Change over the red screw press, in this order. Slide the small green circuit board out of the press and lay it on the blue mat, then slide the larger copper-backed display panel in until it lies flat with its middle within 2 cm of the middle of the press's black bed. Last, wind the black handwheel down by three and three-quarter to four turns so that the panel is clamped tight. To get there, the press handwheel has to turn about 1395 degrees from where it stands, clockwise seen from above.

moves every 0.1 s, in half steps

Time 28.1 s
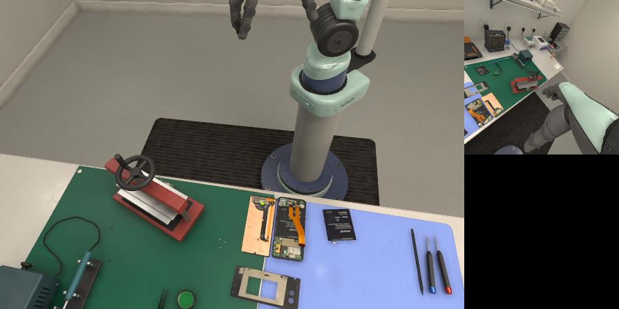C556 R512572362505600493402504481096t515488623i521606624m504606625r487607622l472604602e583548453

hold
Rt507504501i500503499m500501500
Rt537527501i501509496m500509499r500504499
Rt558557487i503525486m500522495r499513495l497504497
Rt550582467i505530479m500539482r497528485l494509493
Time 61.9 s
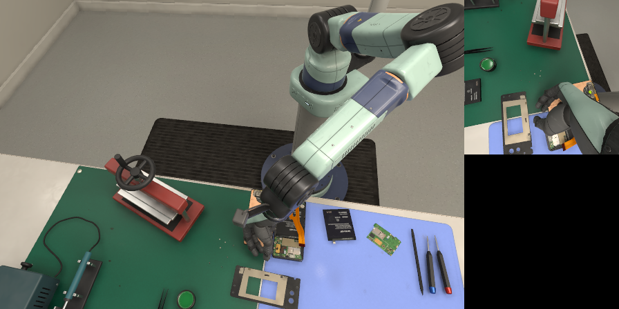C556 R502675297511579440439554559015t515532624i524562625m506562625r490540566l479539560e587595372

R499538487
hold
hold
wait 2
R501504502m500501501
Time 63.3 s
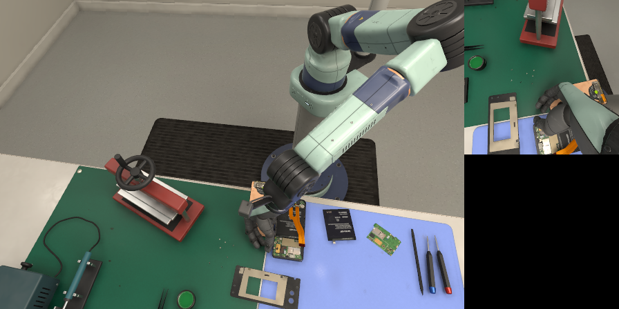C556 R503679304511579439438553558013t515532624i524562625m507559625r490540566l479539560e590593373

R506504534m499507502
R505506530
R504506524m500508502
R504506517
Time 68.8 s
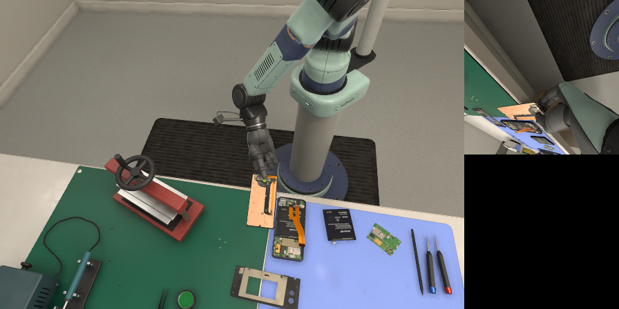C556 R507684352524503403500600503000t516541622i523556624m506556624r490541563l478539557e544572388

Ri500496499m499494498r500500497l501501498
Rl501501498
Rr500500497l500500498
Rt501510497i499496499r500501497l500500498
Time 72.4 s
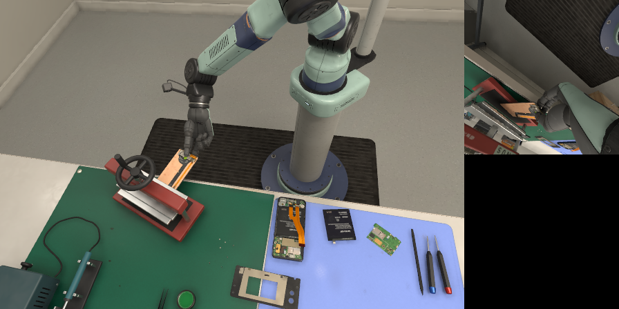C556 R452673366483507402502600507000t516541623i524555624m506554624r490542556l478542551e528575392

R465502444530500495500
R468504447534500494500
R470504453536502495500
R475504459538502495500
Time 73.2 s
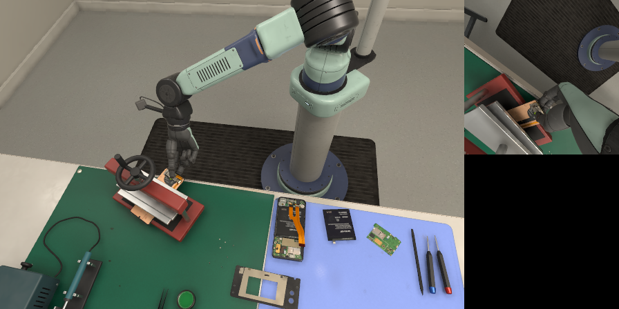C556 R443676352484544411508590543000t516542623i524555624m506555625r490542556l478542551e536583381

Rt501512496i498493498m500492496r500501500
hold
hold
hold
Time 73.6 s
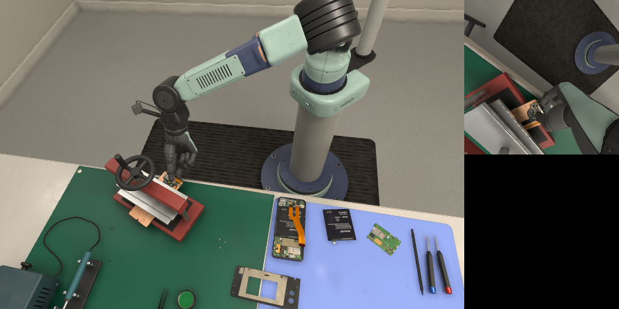C556 R442677351484549414508587548000t516542623i523556625m507555625r490543556l478542551e537584379

R499498498507498496500t501509497i499494498m499494497
R498498493516498496500t500503499i500498499m500498499
R496496491524498494500t500499500i500501500m500501500
R499494487528500495500
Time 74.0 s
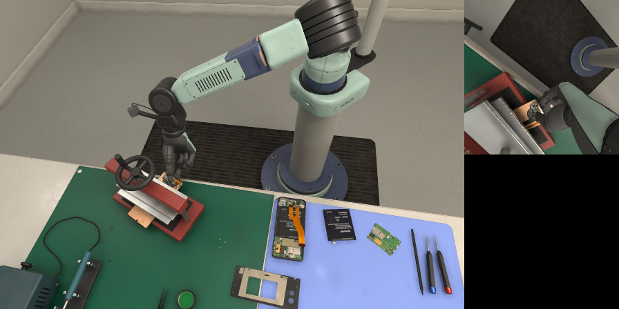C556 R442677350486556418510583555001t516541623i524557625m507557626r490543556l478542551e537586378

R499494489528500495500t500497500i500502500m500502499
R499494489526500496500t500499500i500500499m500500499
R498498491519500497500t500492500i500507499m500508499r500499501l500499501
R499498496513500497500t499488501i500509500m500509500r500500503
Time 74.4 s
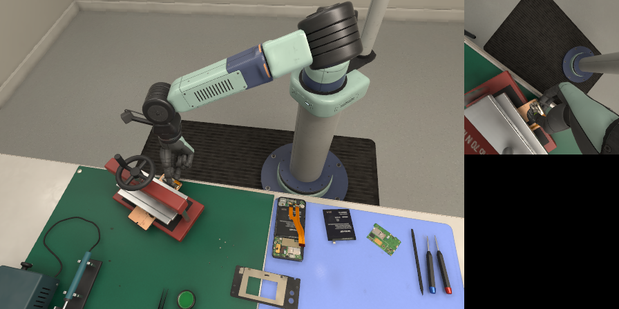C556 R442676349488567427512574566011t516536623i524562625m507562625r490543556l478542551e538590374

R503500503t499488501i500509500m499507500r500499505l501498505
R509500513t499495501i500503501r500497505l501499504
R515500522i500499500m499500500r500498506l501499506
R521498532t500501500
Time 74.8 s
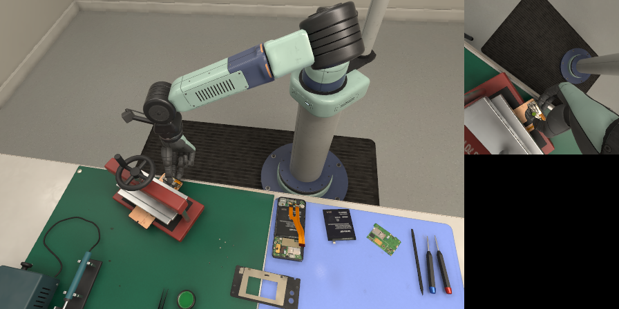C556 R443676351488568428512573567024t515528624i524566625m506566625r490540563l479540557e539590374

R525494539494500500500r500501503l501499503e522474512
R525488541489500501500r500500502l500500502
R517490531l500500501
Rl500500501
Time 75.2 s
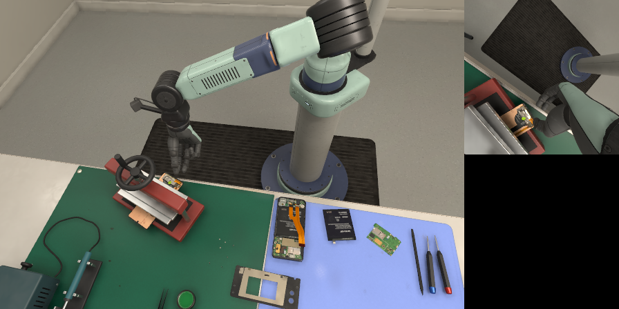C556 R447675357488565425512576564023t515528624i524566625m506566625r490540566l478539559e542585377

R504498507498500501500
R501500502
hold
hold
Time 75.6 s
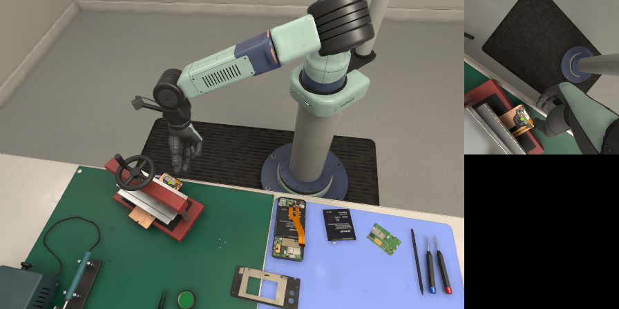C556 R447675357487564424511577563023t515528624i524566625m506566625r490540566l478539560e542585377

R502458500512492511500t500497500i500502500m500502500
R502418500523482522500t500494500i500505500m500505500
R505388497532468537500e584476502
R503390497535458548500t500494500i500506500m500505500e593482500
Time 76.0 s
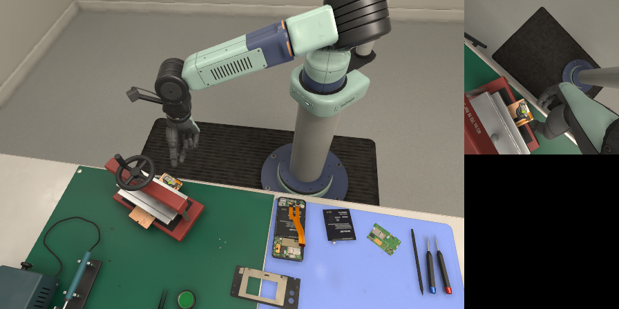C556 R448663357486571431495569572033t515523624i524570625m506571625r490540566l478539560e549582378

R503400495536448554500e597486501
R501412494535442558500t500495500i500505500m500505500e593486507
R500420494535438558500e586486511
R500424492535434556500t500495500i500505500m500505500e576482517
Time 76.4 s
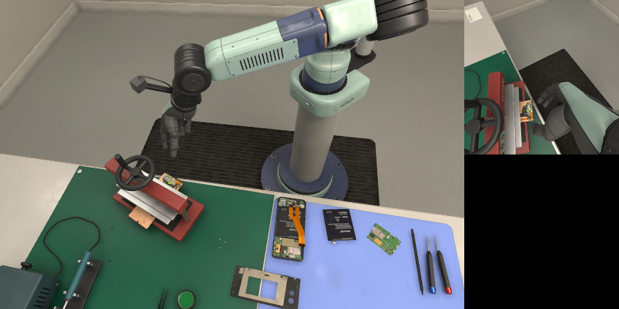C556 R448649357483579441451545575043t515518624i524576625m506576625r490540566l478539560e564579378

R499428489536432552500
R497432487537430550500t500495500i500505500m500505500
R496436484537428548500
R493440486538426545500t501495500i500505500m500505500
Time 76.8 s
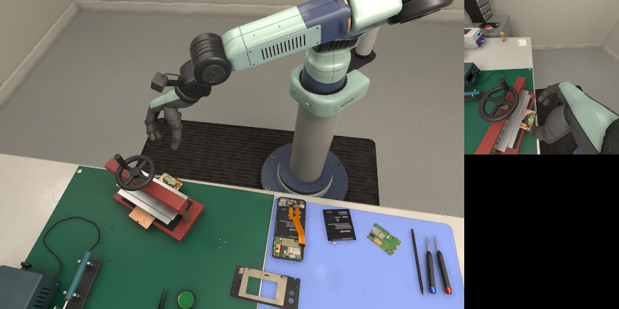C556 R447638355482586452417513554053t514513624i524581625m506581625r490540566l478539560e573575383

R494444484537424540500
R492448482538422538500t500495500i500504500m500505500
R491454479537420534500t500496500i500503500
R489456479535420531500t500495500i500504500m500504500
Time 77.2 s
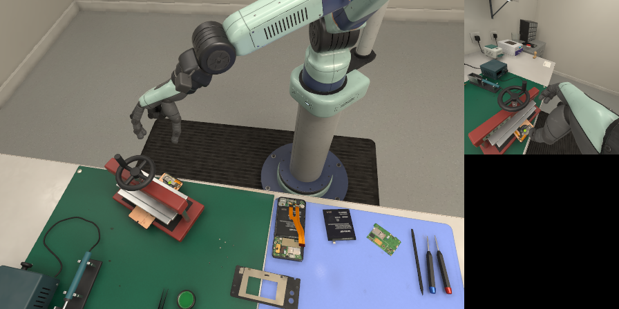C556 R446630353482591463402486513063t515508624i524586625m506586625r490540566l478539560e571564396

R487460478534418527500t500496500i500504500m500504500
R487460476535416525500t500495500i500505500m500505500
R486462474533414523500t500496500i500504500m500504500e409456601
R486464474532414520500t500495500i500504500m500504500e413474577
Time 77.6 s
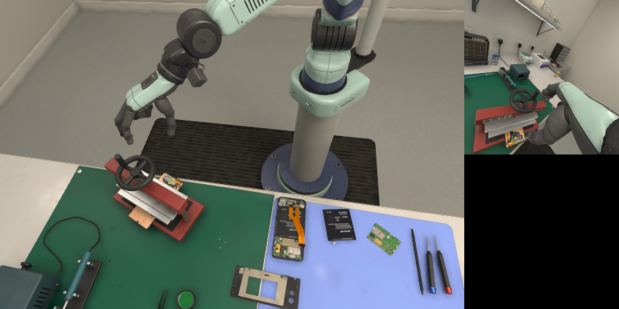C556 R443625349485595474410476464074t515502624i524591625m506592625r490540566l478539560e558553414

R483470471531412516500t500496500i500504500m500504500
R481476470530410514500t500495500i500505500m500505500
R479482468527410509500i500504500m500504500
R480488466526408504500t500495500i500505500m500505500
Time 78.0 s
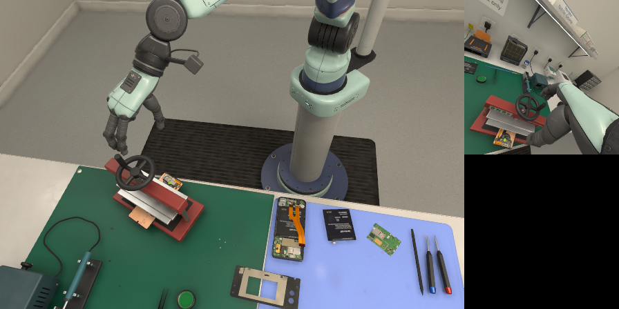C556 R441620345488598484440480422085t515497624i524597625m506597625r490540566l478539560e544552421

R478494466524408502500
R476498463523408499500t500496500i500504500m500505500
R474504463521408497500t500497500i500503500
R474508463518408494500t500496499i500504499m500505500
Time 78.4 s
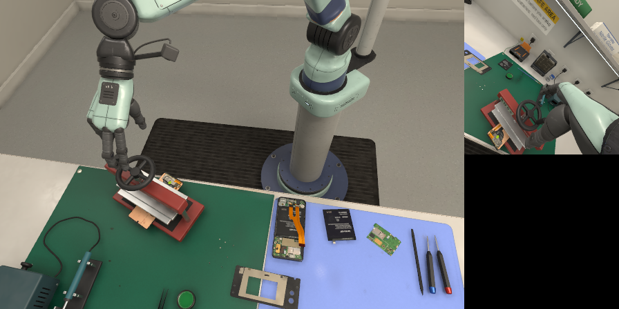C556 R437620339493600493487492401096t515491624i524603625m506602625r490540566l478539560e527560416

R473512467516414492500t500497499
R475514469513420491500
R479514476510436492500
R487510484505458495500
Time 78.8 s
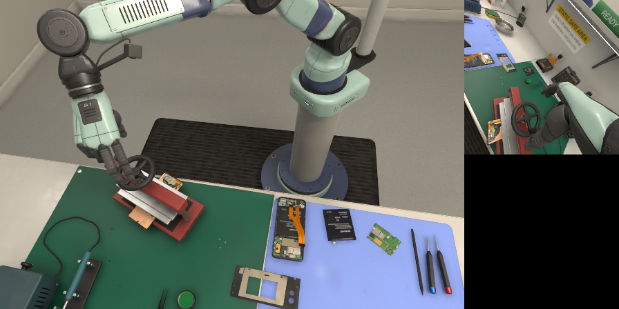C556 R433622334499600499529499404096t515489623i524605624m507605625r490540566l478539560e506578408

R495504495503480497500
hold
hold
hold
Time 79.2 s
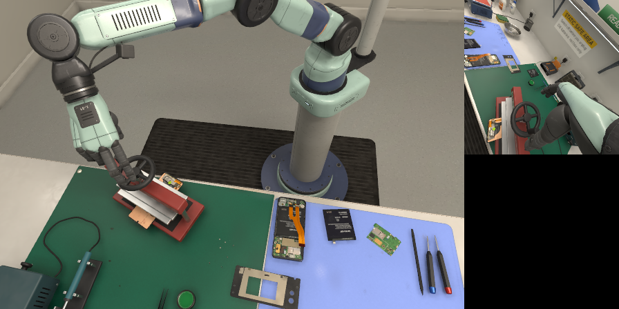C556 R433622334500600500534500406096t515489623i524605624m507605625r490540566l478539560e501584407

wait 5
Ri499501500m499500500r500498507l501499502
Rt500499500i498501500m498501500r499505532l502496516
Ri497501500r496535553l498514541
Rr498562546l493549544
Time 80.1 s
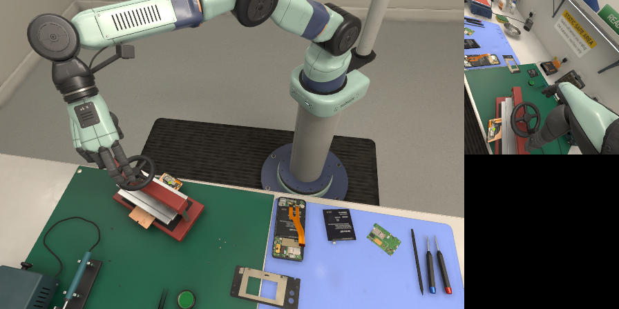C556 R433622334500600500534500406096t515488623i522606624m505606625r489546600l480536580e501584407

Rm499501500r499556522l492563525
Rr501529503l495545504
Rr500514498l499523493
R500502500t500501500i500499500m500499500r500507498l500509496
